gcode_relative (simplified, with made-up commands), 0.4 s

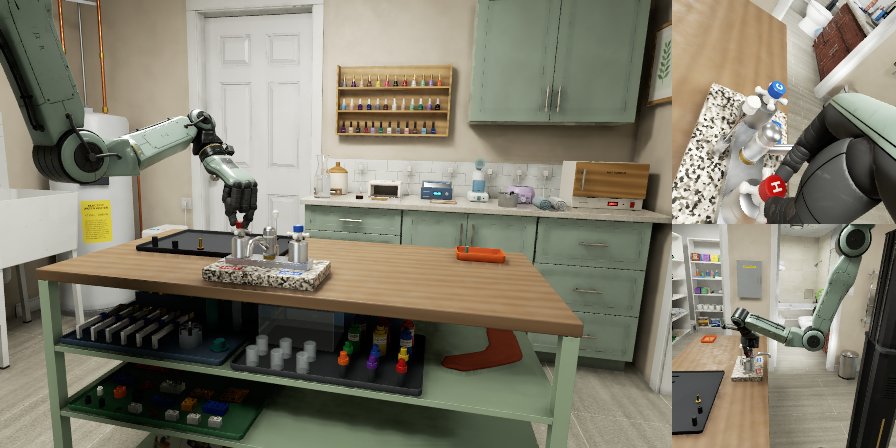R 528 -125 963, 0 0 -100, -13 -99 0, 7, tips 18 38 148, 21 74 150, 8 54 76, -14 52 67. Base. Camera -340 -804 1143, 89 42 -17, 43 -90 2

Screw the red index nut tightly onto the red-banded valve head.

G91 G1 X-3.3 Y-0.3 Z-1.1 A-0.1 B0.3 C0.0 S0.0
